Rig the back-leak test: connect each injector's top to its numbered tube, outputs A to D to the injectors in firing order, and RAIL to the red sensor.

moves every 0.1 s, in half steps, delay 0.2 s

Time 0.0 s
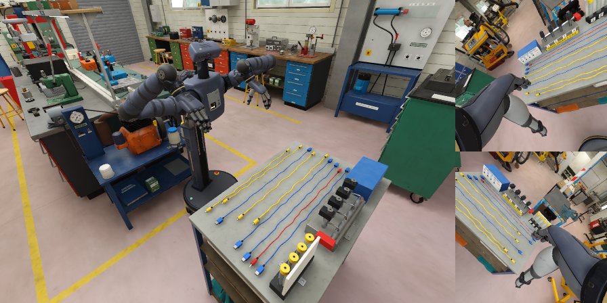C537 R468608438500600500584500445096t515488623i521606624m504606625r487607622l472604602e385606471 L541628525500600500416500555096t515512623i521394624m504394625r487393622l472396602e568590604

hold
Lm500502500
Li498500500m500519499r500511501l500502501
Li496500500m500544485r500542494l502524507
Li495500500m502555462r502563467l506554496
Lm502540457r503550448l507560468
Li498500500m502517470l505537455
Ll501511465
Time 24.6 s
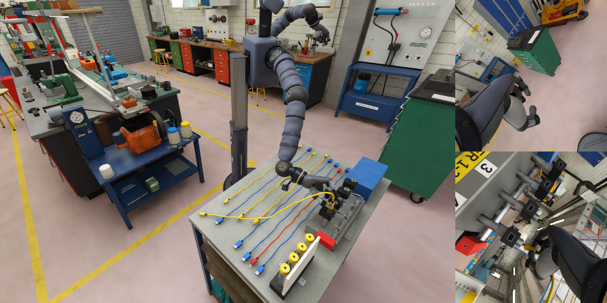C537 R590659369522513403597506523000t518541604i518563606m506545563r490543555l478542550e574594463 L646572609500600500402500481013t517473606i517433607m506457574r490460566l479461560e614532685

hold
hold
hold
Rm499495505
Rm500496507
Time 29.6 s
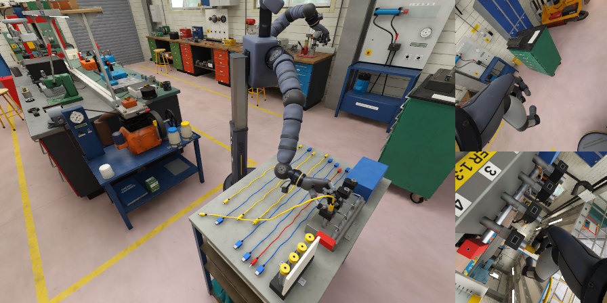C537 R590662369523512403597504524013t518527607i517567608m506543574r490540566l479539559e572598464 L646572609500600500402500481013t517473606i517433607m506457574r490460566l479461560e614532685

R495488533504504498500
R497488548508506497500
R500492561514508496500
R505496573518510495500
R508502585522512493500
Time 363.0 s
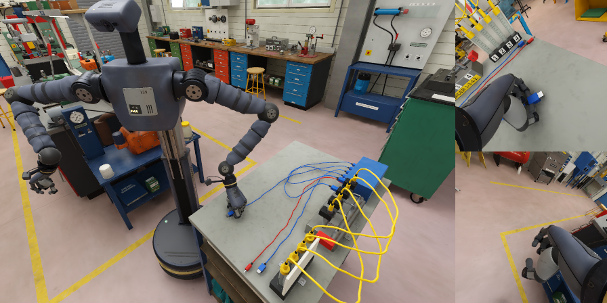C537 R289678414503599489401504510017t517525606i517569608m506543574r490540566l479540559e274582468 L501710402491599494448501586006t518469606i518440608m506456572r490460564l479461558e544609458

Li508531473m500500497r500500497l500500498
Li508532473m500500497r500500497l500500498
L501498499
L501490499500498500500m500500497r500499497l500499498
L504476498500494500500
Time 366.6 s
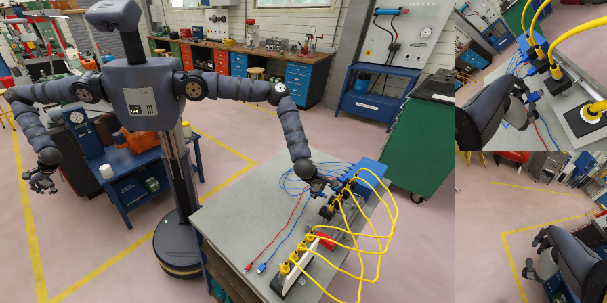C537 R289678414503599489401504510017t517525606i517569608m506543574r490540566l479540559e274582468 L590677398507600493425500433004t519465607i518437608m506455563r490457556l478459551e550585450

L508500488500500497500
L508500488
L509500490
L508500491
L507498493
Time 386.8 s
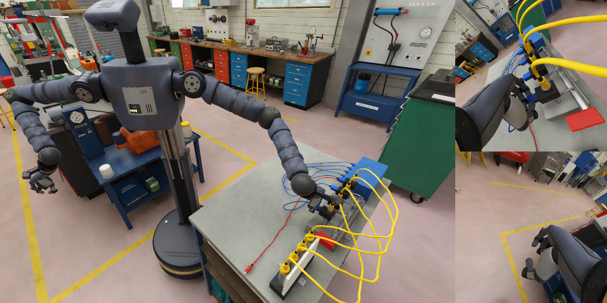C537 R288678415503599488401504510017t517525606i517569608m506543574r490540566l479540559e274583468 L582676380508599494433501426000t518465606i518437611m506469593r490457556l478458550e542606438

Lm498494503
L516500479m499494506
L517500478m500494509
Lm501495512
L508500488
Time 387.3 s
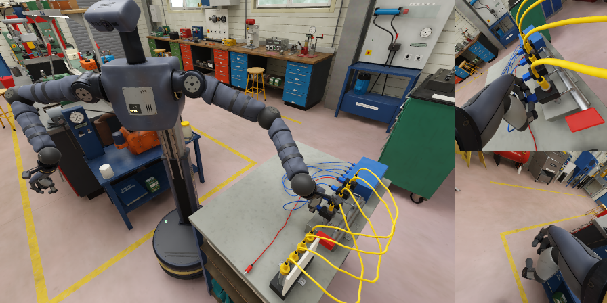C537 R288678415503599488401504510017t517525606i517569608m506543574r490540566l479540559e274582468 L582676380508599494433501426000t517464606i518437611m504466590r490457556l478458550e542606438

L500500500500500500500
L497500503
hold
hold
L499500501
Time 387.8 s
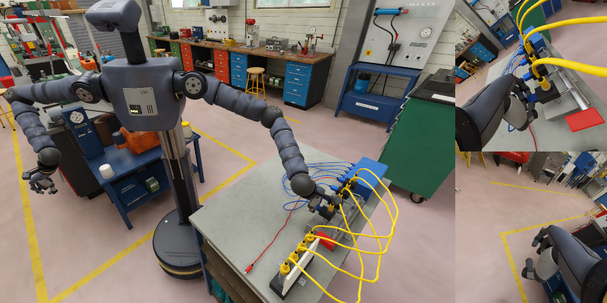C537 R289678414503599489401504510017t517525606i517569608m506543574r490540566l479540559e274583468 L582675380509599494433501426000t518464605i518436612m506467594r490457556l478458550e543604440

hold
R501500499 Lt503481485i507536474m500499500
Lt501493496i502514494
Lt500501500i500499500
R499500501 L496502499t500501500i500496500
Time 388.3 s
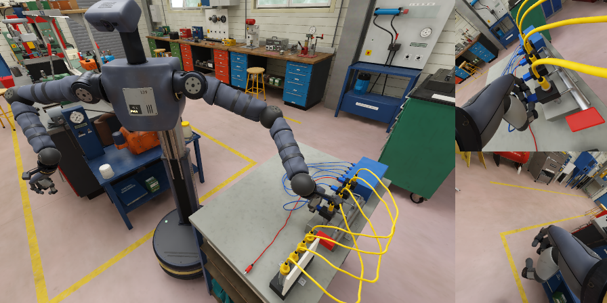C537 R289678414503599489401504510017t517525606i517569608m506543574r490540566l479540559e274583468 L582675381508599494433501426000t518464605i518437612m506467593r490457556l478458550e543604439

Lt500502499i500495499
Lt500504500i500495499
Lt499506501i499495497m500497494r500502504l500502504
Lt499505501i499498497m501493485r500501504l500501503
Li499501497m501492485r500502507l501502505
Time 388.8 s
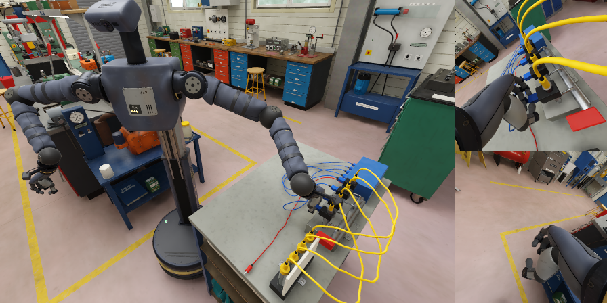C537 R289678414503599489401504510017t517525606i517569608m506543574r490540566l479540559e274583468 L581675381508599494433501426005t518469606i518432611m506466593r490457556l478458551e543605440

Li500502499m500494490
L500498500i500502499r500500504l500500502
L499492501500502500500r500500502l500500502
L496486504500504500500r500500502
L492480506500506500500l500500502
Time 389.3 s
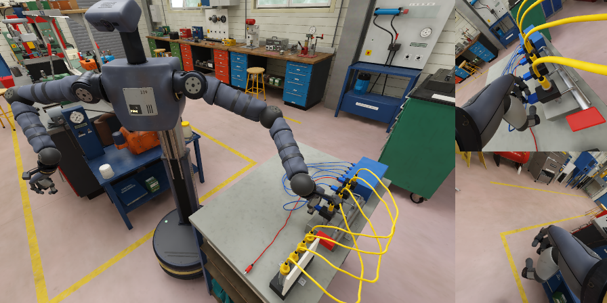C537 R289678414503599489401504510017t517525606i517569608m506543574r490540566l479540559e274583468 L581675381508599494433501426013t517473606i517432608m506457575r490459564l478460557e543604440

L485476505500510500500m500499499r500500501l500500502
L469480499500520500500
L453486493500530503500
L434500484500540503500
L418512475500548503500
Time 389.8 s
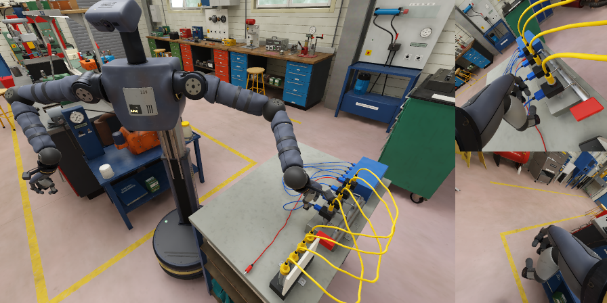C537 R289678414503599489401504510017t517525606i517569608m506543574r490540566l479540559e274583468 L576671381508599493424501435013t517473606i517432608m506456574r490459566l478461559e546599444

L407524469500554503500
L401530464500558503500
L400534459500560503500e491526492
L401534455499562501500e488530487
L405534451499562501500
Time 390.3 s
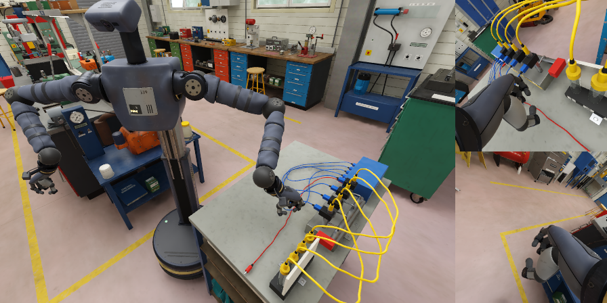C537 R289678414503599489401504510017t517525606i517569608m506543574r490540566l479540559e274583468 L549676372501600491401499483014t517473606i517432608m506456574r490459566l478460559e546601445

L405534448500560503500
L409534443500560503500
L411536440499558501500
L423538442497554503500
L437538444497550503500
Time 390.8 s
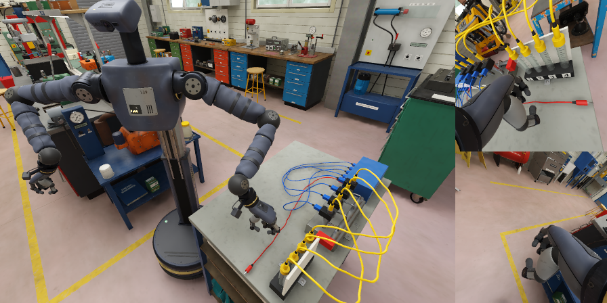C537 R289678414503599489401504510017t517525606i517569608m506543574r490540566l479540559e274583468 L524686358494600493408498539014t517473606i517432608m506456574r490459566l478460559e540612439

L460540449499542501500
L479540455500532500500
L498536463499522501500
L510532474499514501500
L513522482
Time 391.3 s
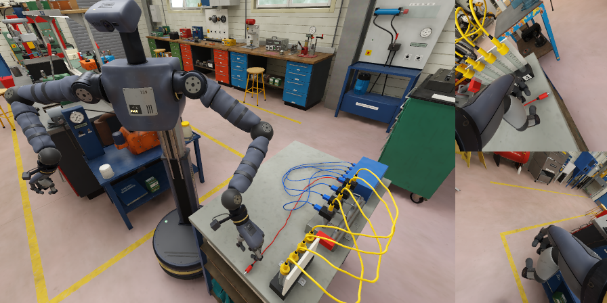C537 R289678414503599489401504510017t517525606i517569608m506543574r490540566l479540559e274583468 L513696345491599495428497569014t517473606i517432608m506456574r490459566l478460559e533620433

L512514489500502500500
L507508495
hold
hold
hold
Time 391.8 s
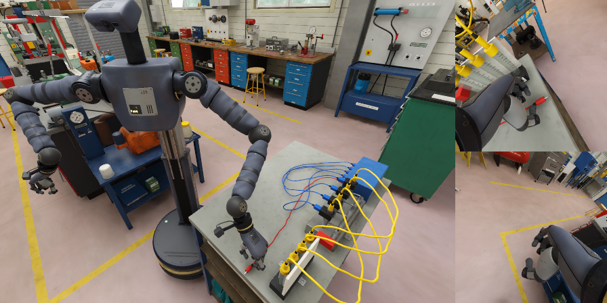C537 R289678414503599489401504510017t517525606i517569608m506543574r490540566l479540559e274583468 L515700342490599495430496571014t517473606i517432608m506456574r490459566l478460559e532621432

L501506499
L501514499e497500495
L501524496
L501530496
L500532497
L500530500499498501500
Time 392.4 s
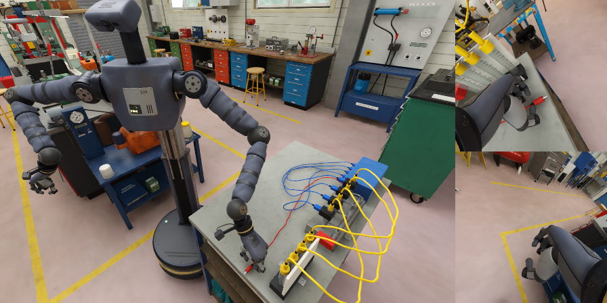C537 R289678414503599489401504510017t517525606i517569608m506543574r490540566l479540559e274583468 L516704341490599495430496571014t517473606i517432608m506456574r490459566l478460559e530622431

L501522501
L500514500500500500500
hold
hold
R500500500 Li500500501
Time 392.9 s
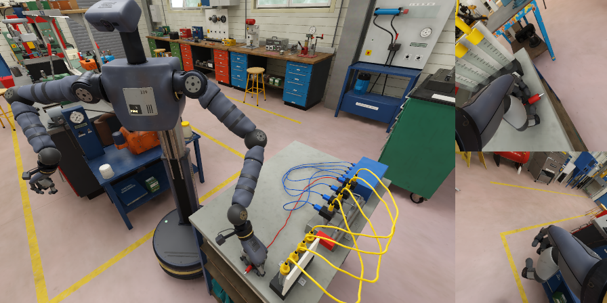C537 R289678414503599489401504510017t517525606i517569608m506543574r490540566l479540559e274583468 L516710341490599495429496571013t517473606i517433607m506456574r490459566l478460559e527625430

L500502500
Lt500496500i500503501
Lt500495500i500504501
Li500505500
Li500505500
Lt500499500i500505500
Lt500499500i500505500
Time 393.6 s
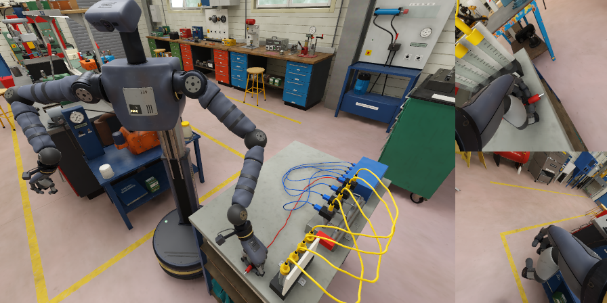C537 R289678414503599489401504510017t517525606i517569608m506543574r490540566l479540559e274583468 L516710341490599495429497571006t517468606i518438607m506456574r490459566l478460559e527626430

Lt500498500i500504501
Lt500499500i500500501
Lt501488494i502511494m500500499r500500499l501500499
Lt503476484i505521484m500500497r500500497l501500497
Lt505470476i507527475m500500497
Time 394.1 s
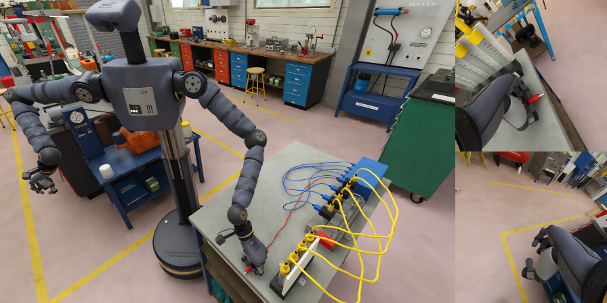C537 R289678414503599489401504510017t517525606i517569608m506543574r490540566l479540559e274583468 L516710341490599495429497571003t517467607i518441608m506456574r490459566l478460559e527625430

Lt505471478i507527477m500500497r500500497l501500497
Li507528478m500500497r500500497
Lt506472481m500500497l500500498
Li507529477m500500497r500500497l500500498
hold
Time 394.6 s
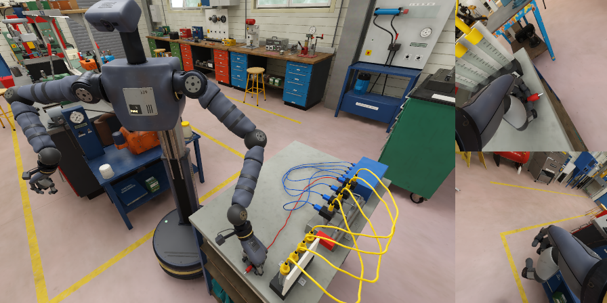C537 R289678414503599489401504510017t517525606i517569608m506543574r490540566l479540559e274583468 L516710341490599495430496571000t517462604i519441606m506456569r490460561l479460555e527626430

L501494499t505473480i507530476m500500497r500499497l500499498
L501486501500496500500
L503472503500492500500i507530475m500500497l500499498
L507464507500488500500m500499498r499499499
L519458514500478500500
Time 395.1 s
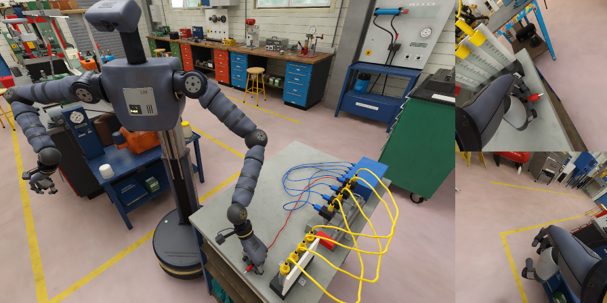C537 R289678414503599489401504510017t517525606i517569608m506543574r490540566l479540559e274583468 L516707341490599495427496569000t517462604i519441607m506456564r490459557l479459552e528624431

L534456528501468499500
L551460539501456499500r500499499l500499499
L564466551500448500500e525476520
L572470558500442500500e525474523
L574472558501440499500e521476521
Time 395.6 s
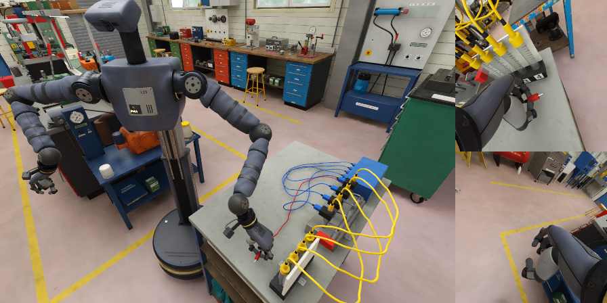C537 R289678414503599489401504510017t517525606i517569608m506543574r490540566l479540559e274583468 L525697348493599492411497546000t517462604i519441607m506455563r490458556l478458551e533621434

L575478561503440497500e518480519
L577482560501440499500
L579486562501440499500
L577488560501438499500
L575494551501440499500
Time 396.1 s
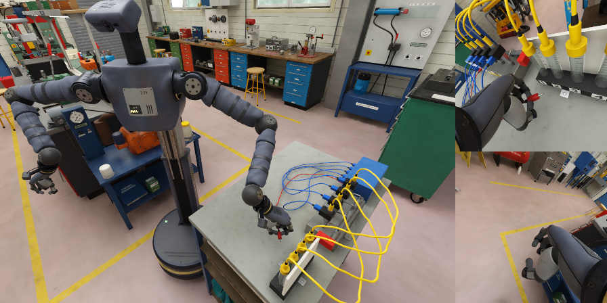C537 R289678414503599489401504510017t517525606i517569608m506543574r490540566l479540559e274583468 L546690364499599490400498491000t517462604i519441607m506455563r490457556l478458550e539614440

L570502538501444499500
L564508519503450497500t506474481i507530474r500499500
L552512501503456497500
L539516489501468499500
L527514481499480499500
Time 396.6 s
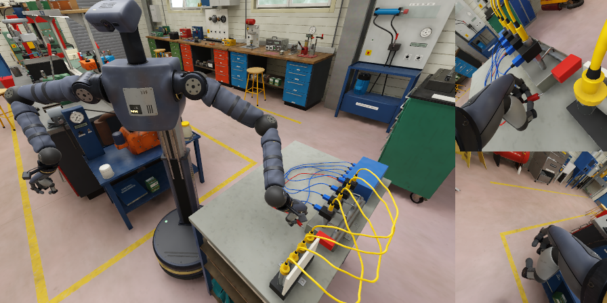C537 R289678414503599489401504510017t517525606i517569608m506543574r490540566l479540559e274582468 L566691374505600492421500439000t517462604i519441607m506455563r490457556l478458550e537616438

L516508485499490499500
L508502491
L504500496501500499500
hold
hold
